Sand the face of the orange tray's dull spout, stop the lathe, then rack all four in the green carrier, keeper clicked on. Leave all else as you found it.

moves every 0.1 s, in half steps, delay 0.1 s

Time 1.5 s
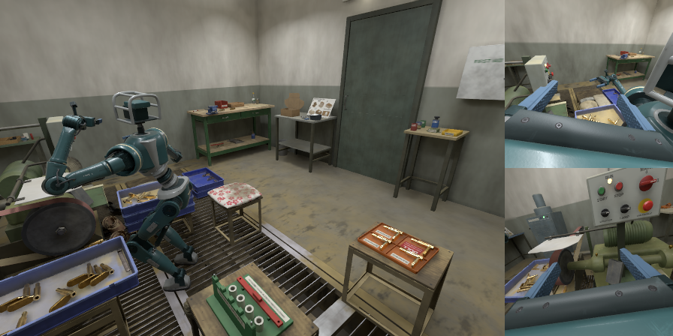C521 R242605709429507430429498571110e334648724 L268543584473507596595520525110e274601490

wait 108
B492499508
B478498522
B463495538
B452493549
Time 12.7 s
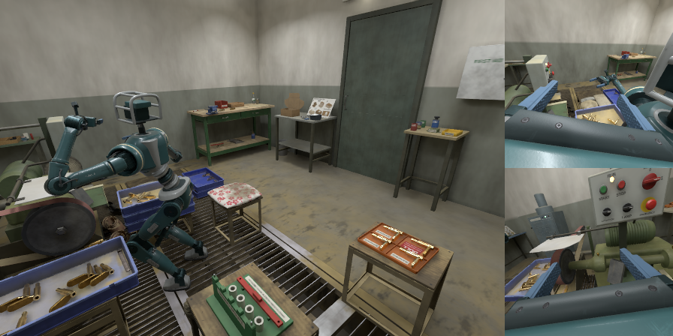C521 R244605706433507427426498568110e335648724 L275543582469507595594520529110e290601487

B447492554
B448493552
B456495545
B469496532
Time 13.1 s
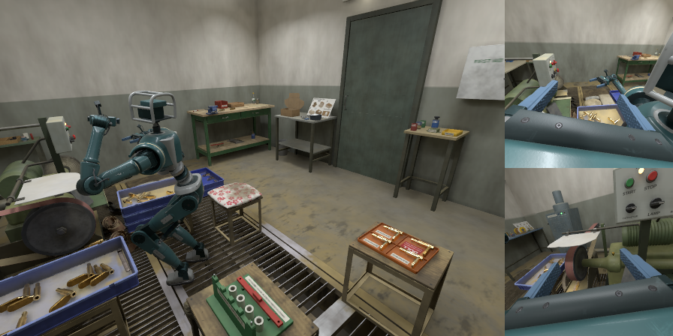C521 R252605694445507417417498555110e339648727 L302543576454507589588520544110e330601485

B486498515
B497500505
B500504505
B497507510
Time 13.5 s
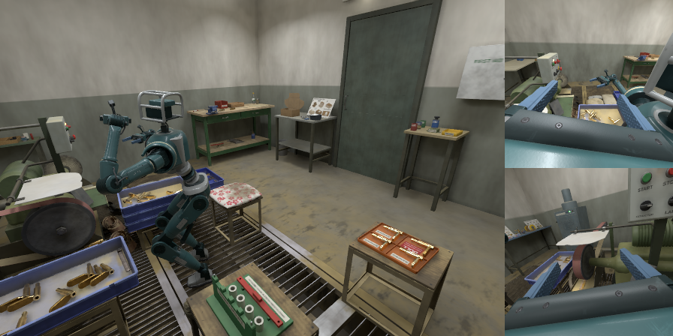C521 R254605691448507415414498552110e339648727 L309543575450507586586520548110e339601485

B494510516
B492513522
B491516527
B489518531
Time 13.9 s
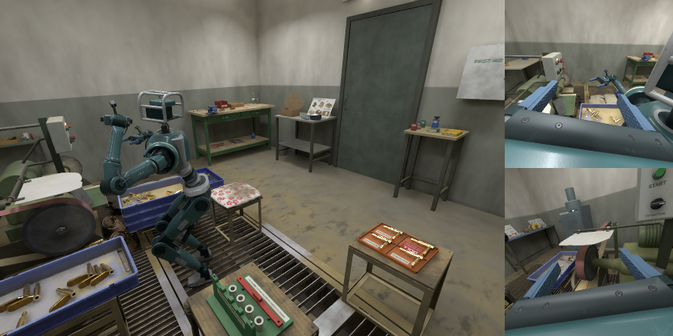C521 R254605681453507412412498547110e337648720 L315543569446507584583520552110e351601479

B487521535
B485523539
B484526543
B482528548
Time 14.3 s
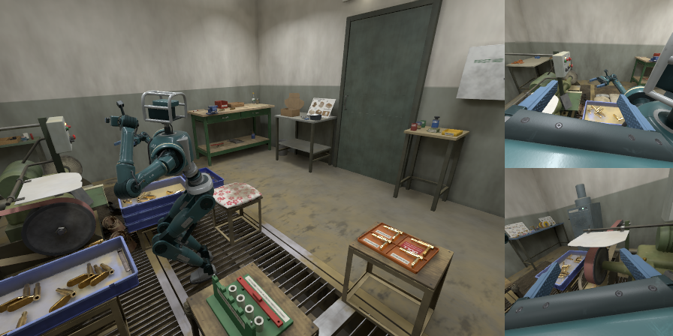C521 R255605661463507407407498537110e333648708 L329543556437507577577520561110e375601470

B481530551
B480531554
B479533557
B478534560
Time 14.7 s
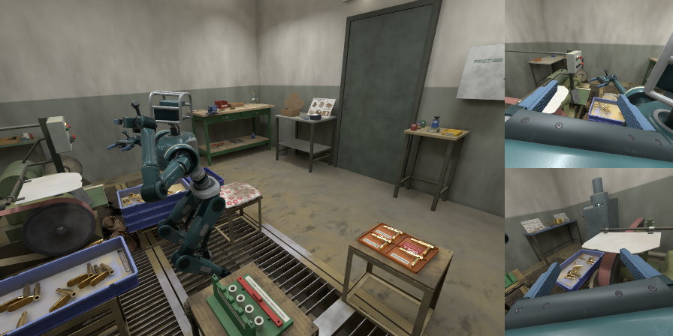C521 R261605632478507403402498522110e331648691 L350543540426507567566520572110e410601463

B477536562
B476537563
B475538565
B475538566
